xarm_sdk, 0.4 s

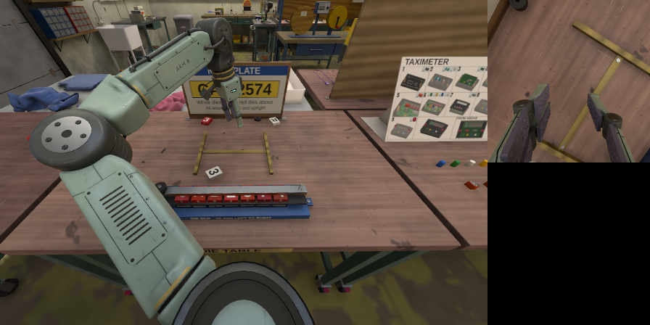R 770 28 109, 10 -18 -98, -85 -52 1, 49. Base. Head 0 45. Camera 238 0 419, 71 0 -71, 0 -100 0
arm.set_servo_cartesian([770.0, 28.4, 108.6, 179.7, -11.8, -58.6])
arm.set_gripper_position(344)
base.move(0.0, 0.0, 0.0)
head.move(-0.1, 44.9)

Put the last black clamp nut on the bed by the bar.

arm.set_servo_cartesian([873.4, -36.3, 103.8, 180.6, -17.2, -10.1])
base.move(0.1, -0.1, 0.0)
